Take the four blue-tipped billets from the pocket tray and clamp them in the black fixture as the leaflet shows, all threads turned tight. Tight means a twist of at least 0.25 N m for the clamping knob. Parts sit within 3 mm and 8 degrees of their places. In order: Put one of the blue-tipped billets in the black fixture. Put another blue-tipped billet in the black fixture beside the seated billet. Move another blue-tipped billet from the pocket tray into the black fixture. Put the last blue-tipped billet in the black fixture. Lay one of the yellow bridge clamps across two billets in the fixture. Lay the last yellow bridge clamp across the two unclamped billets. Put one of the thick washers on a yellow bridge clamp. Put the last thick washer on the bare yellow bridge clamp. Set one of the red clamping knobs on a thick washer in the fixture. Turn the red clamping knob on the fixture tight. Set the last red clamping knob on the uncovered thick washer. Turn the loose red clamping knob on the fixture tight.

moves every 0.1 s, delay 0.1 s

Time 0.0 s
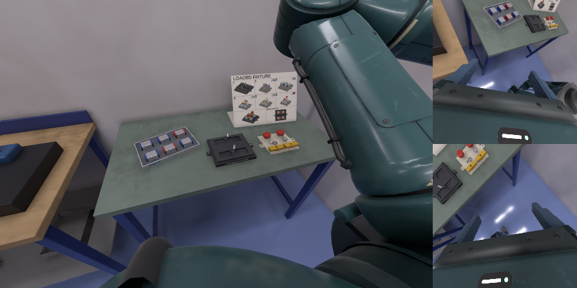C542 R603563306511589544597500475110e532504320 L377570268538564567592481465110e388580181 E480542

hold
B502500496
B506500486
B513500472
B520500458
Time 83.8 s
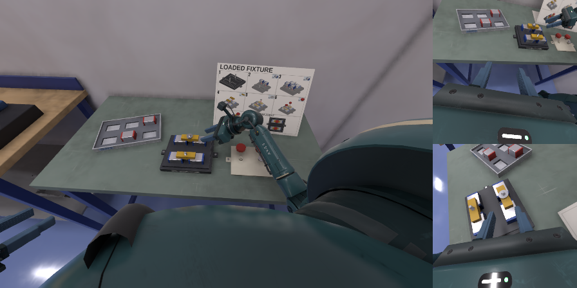C550 R493623360425561526532500595042e566612279 L401595278523556579596500472054e403580162 E474550

R553506486500518500500e521502451
R553505485500518500500e517499451
R553506484500518500500e513497451
R553506484500519500500
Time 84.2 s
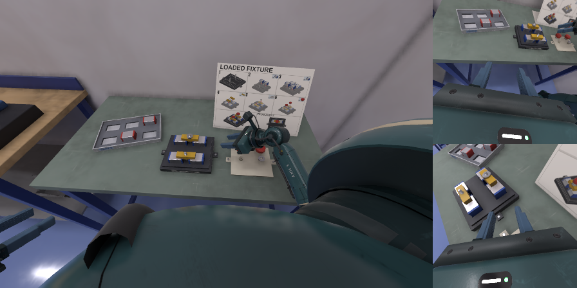C550 R514624354434561545556500583042e574612259 L401595278523556579596500472054e403580162 E474550

R554506485500519500500
R553505484500518500500
R549505485499517500500
R543505487499515500500
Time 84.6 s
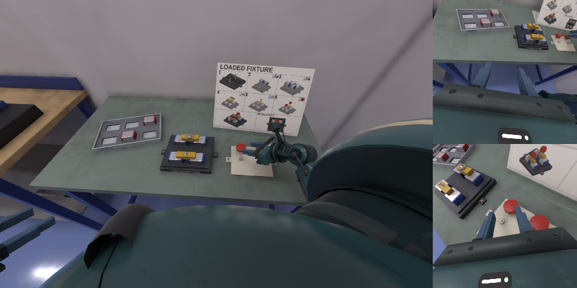C550 R536626347448561560576500565042e576608240 L401595278523556579596500472054e403580162 E474550

R532505490500511499500
R522504493500508499500
R511504497
R503504499
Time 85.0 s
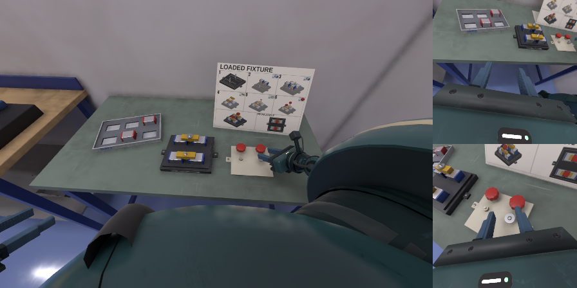C550 R548627344458561567585499553042e575605233 L401595278523556579596500472054e403580162 E474550

R500504500
hold
hold
hold
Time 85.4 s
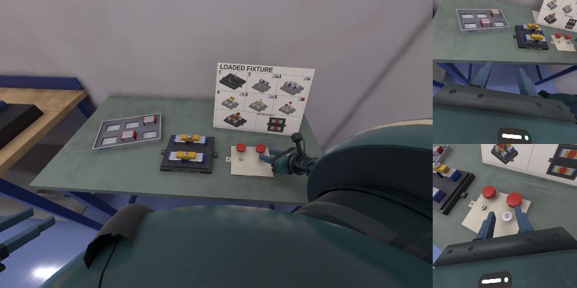C550 R548628344458561567585500553042e575605233 L401595278523556579596500472054e403580162 E474550

hold
R496505504
R494510508501500501500
R494516509
R496519506
R498517502
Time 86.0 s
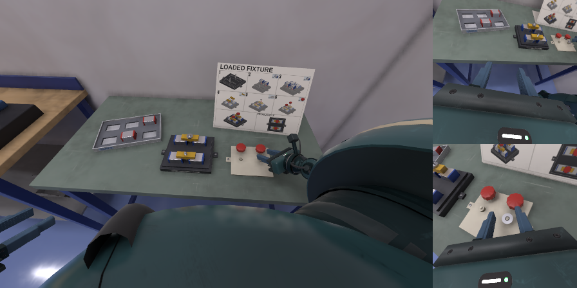C550 R546633347457560568584500554042e573607235 L401595278523556579596500472054e403580162 E474550

R500512500500501500474
R500507500
R500504500
hold
